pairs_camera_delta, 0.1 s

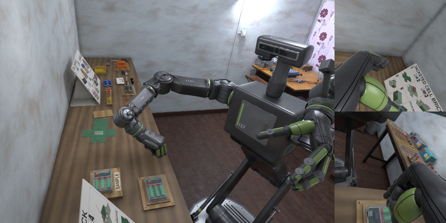R -34 185 903, 15 88 45, 96 -2 -27, 0, tips 21 44 80, 18 47 124, 6 44 75, -10 40 67, -22 38 60. L 224 89 441, -91 41 9, -20 -59 78, 96, tips 15 12 123, 21 -106 124, 4 -106 125, -13 -107 122, -28 -104 102. Base. Camera 755, 8 -86 -51

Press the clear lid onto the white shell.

R: position x=+5 y=-36 z=+18 rotation rx=+0.2 ry=+0.1 rz=-0.3 thumb thumb_x=+0 thumb_y=-1 thumb_z=-1 index index_x=+0 index_y=+1 index_z=+1 middle middle_x=+0 middle_y=+0 middle_z=+0 ring ring_x=+0 ring_y=+0 ring_z=+0 little little_x=+0 little_y=+0 little_z=+0 | L: position x=+0 y=+0 z=+0 rotation rx=+0.0 ry=-0.1 rz=+0.0 | base forward=+0 left=+0 turn_left=+0.0
